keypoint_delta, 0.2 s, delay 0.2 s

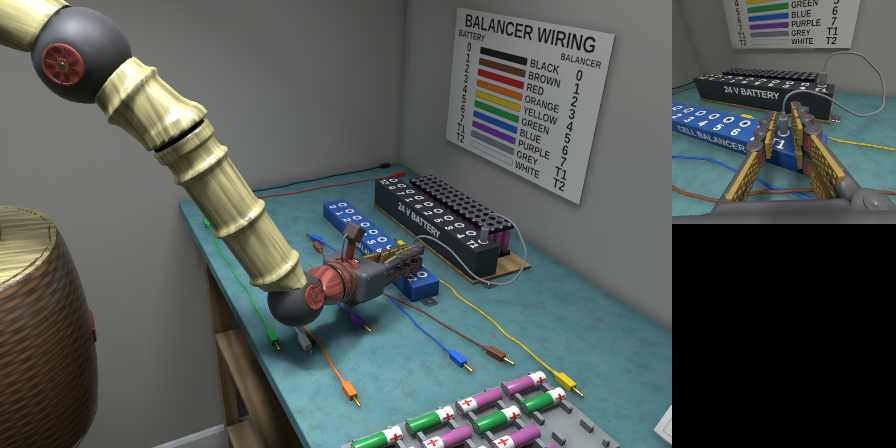R 126 511 882, 67 16 73, 74 -1 -67, 21. Base. Camera 576, 0 45 89, 100 0 0

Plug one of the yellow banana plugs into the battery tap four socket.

R480446466479514509490514507 B500500500
